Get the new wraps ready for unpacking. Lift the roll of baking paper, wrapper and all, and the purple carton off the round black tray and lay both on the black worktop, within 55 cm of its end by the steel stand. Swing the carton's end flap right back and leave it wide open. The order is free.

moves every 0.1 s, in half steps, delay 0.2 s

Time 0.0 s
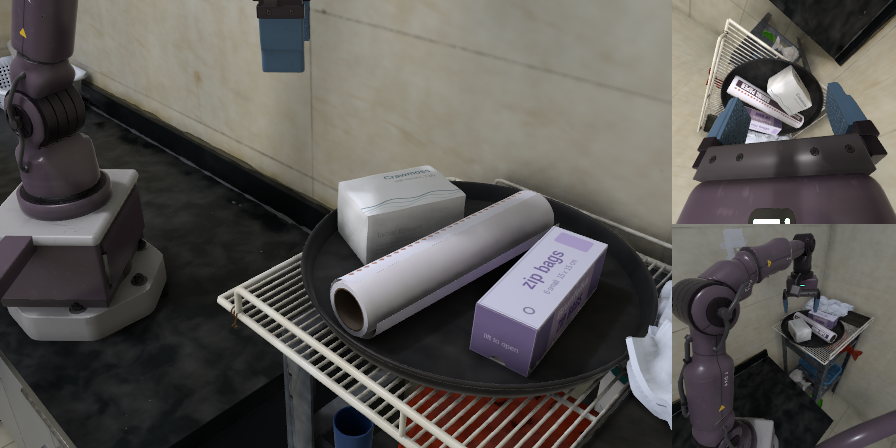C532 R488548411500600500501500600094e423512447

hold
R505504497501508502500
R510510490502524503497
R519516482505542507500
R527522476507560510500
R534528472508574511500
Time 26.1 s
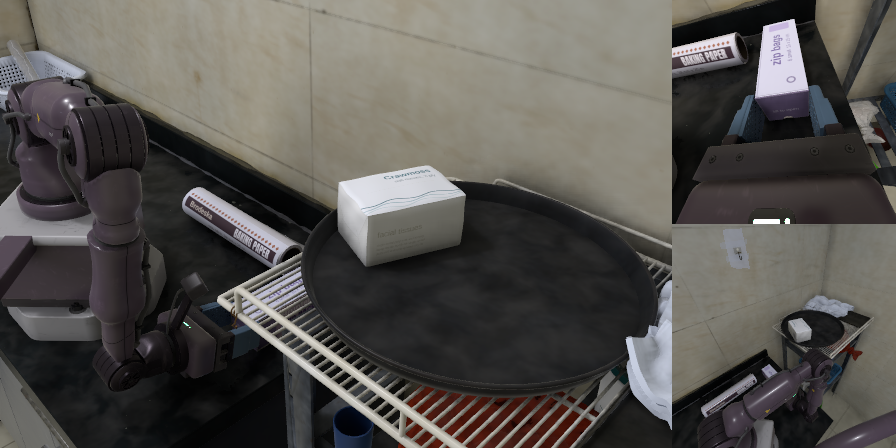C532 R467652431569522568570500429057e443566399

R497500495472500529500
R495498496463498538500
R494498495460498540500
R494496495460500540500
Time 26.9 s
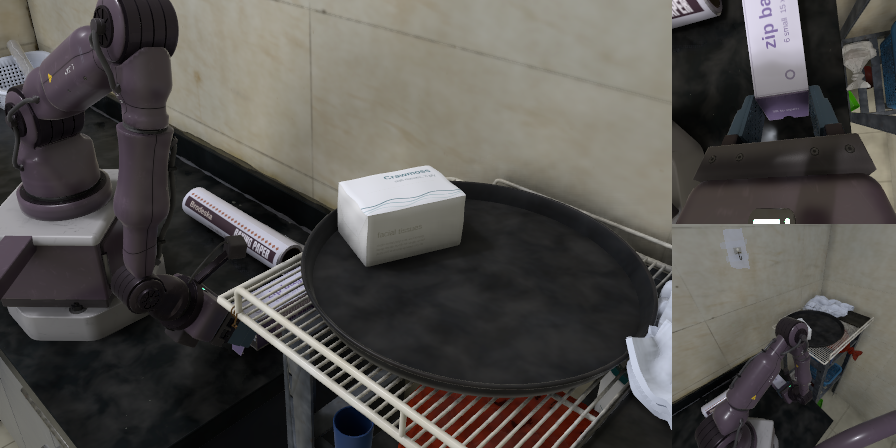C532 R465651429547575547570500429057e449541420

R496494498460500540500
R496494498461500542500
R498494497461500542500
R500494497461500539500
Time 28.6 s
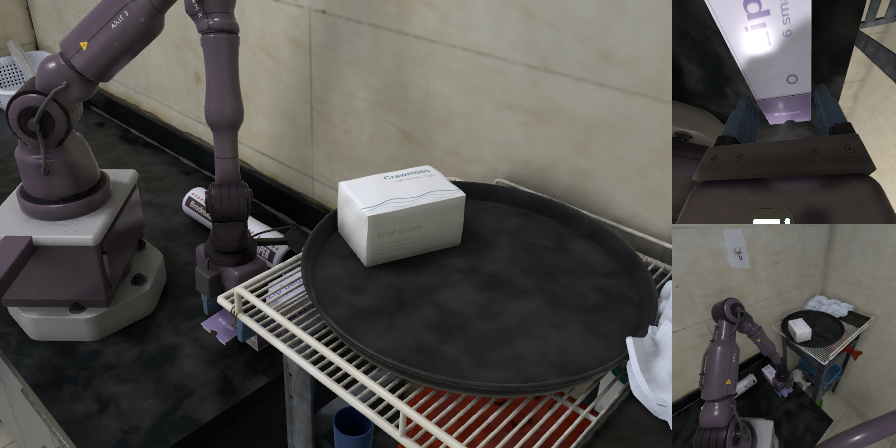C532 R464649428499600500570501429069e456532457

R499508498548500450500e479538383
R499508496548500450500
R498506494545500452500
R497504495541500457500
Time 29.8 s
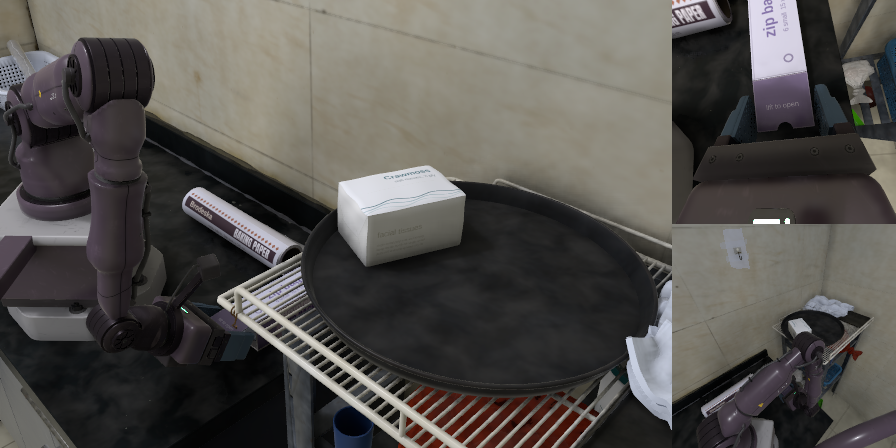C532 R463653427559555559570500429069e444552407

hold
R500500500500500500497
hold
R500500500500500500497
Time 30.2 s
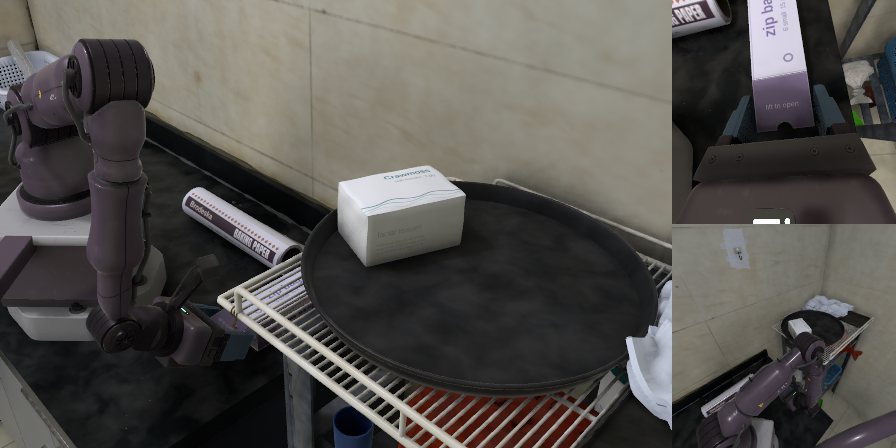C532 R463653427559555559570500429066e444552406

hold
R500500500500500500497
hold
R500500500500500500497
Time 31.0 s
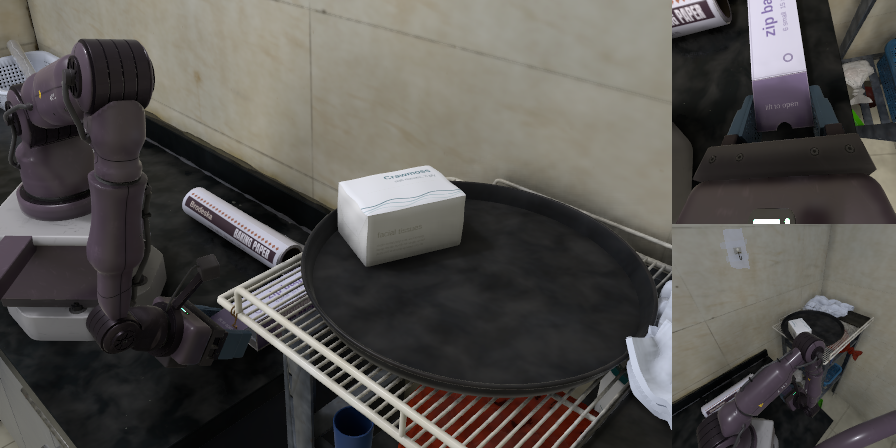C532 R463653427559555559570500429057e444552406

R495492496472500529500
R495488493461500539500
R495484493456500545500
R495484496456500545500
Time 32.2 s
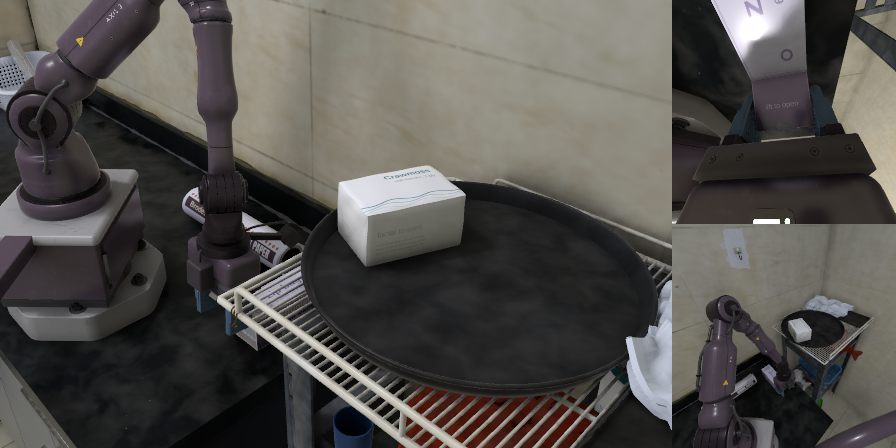C532 R461645425490599491571500429057e455530462

R501500502498500504500e504506512
hold
hold
R498500501500500500523
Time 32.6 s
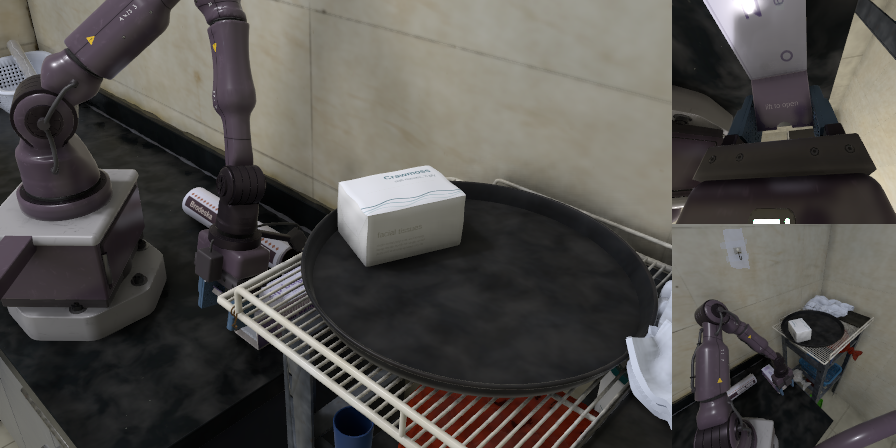C532 R462644426483597483570500429057e457534473

hold
hold
hold
R499494498503500498503
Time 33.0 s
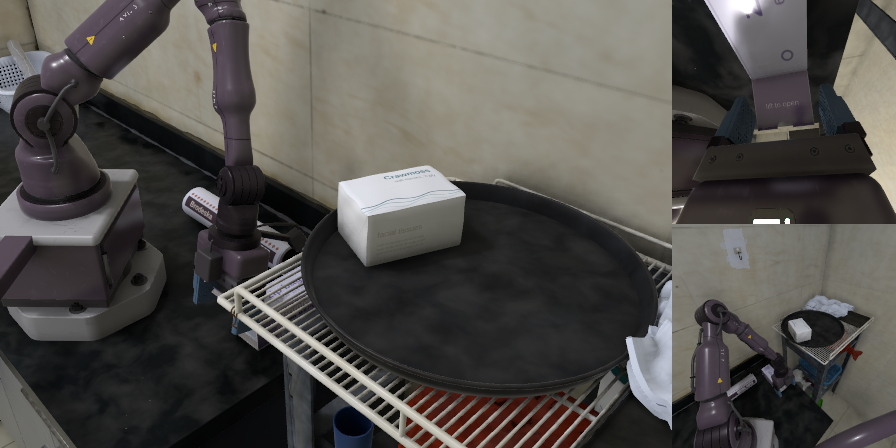C532 R461644426483597483570500429080e457534473

R493482493509500491500
R485464486517500483505
R478446479525500473500
R474434474530500469504
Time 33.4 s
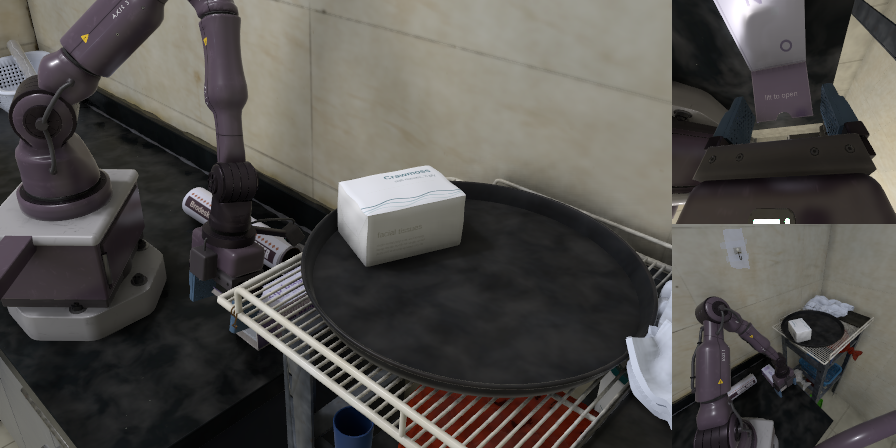C532 R461642425486598486570500429083e455531470

R473430472532500468500
R476436476528500471500
R480454482521500478500
R488472489514500488500
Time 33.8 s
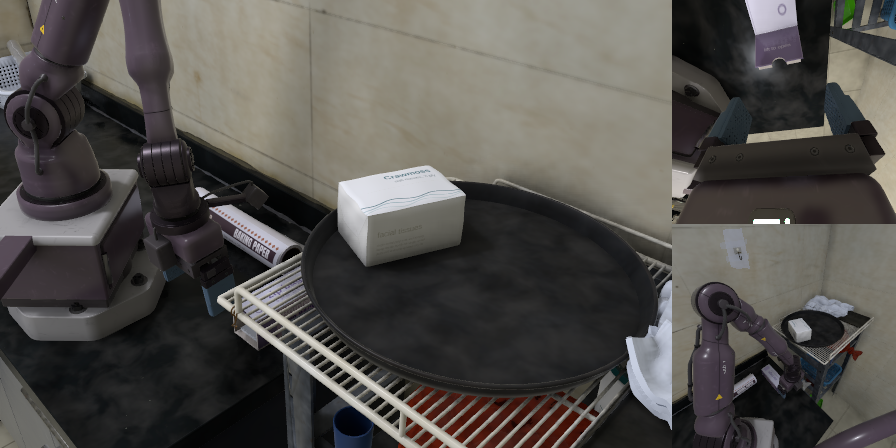C532 R456629420508599507570500429092e436517453

R497488495507500495500
hold
R500500500
hold
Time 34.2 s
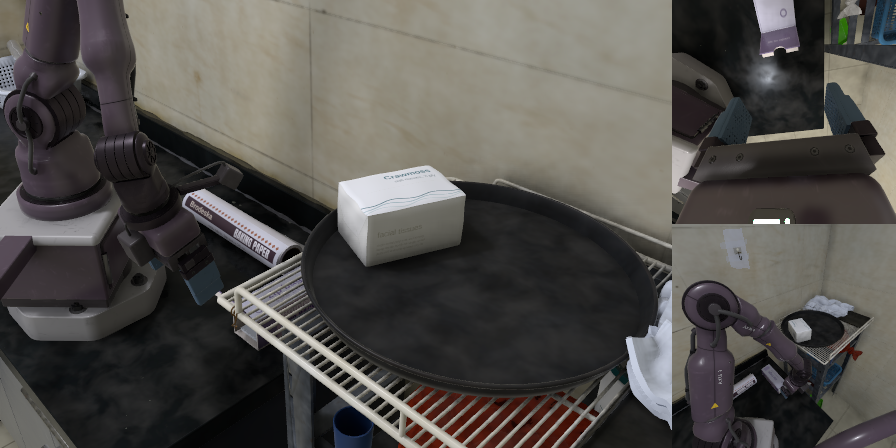C532 R453622417519596519570500429092e428513449

hold
hold
hold
hold
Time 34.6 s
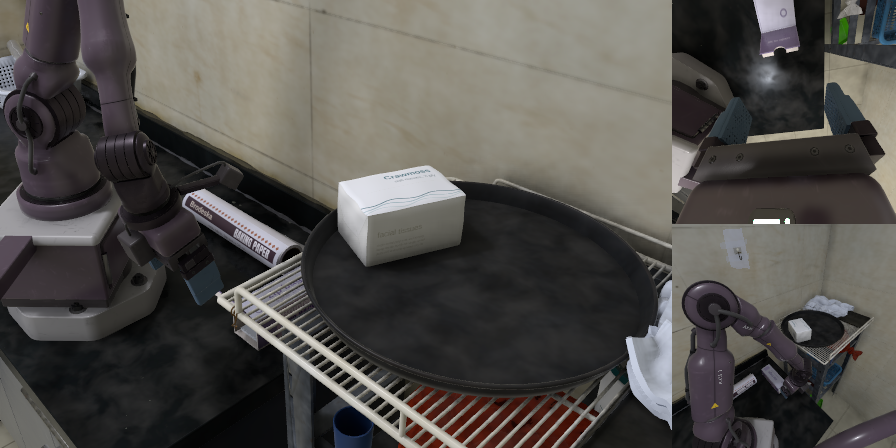C532 R453622417519596518570500429092e428513449

hold
hold
hold
hold
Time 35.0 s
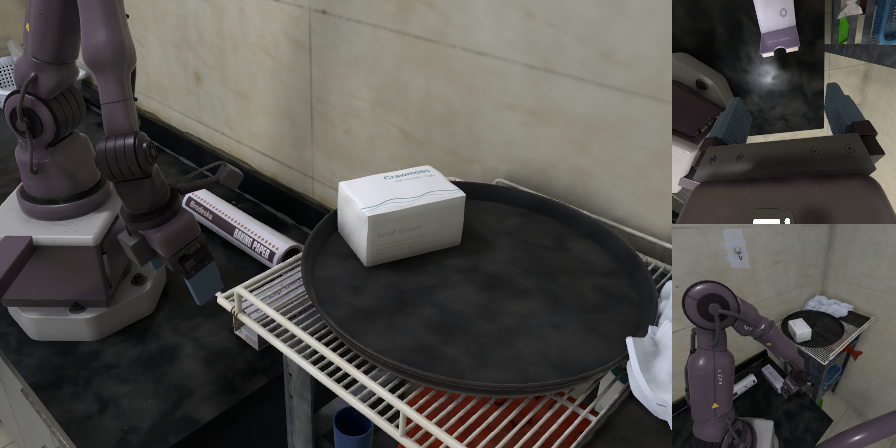C532 R453622417519596518570500429092e428513449

done
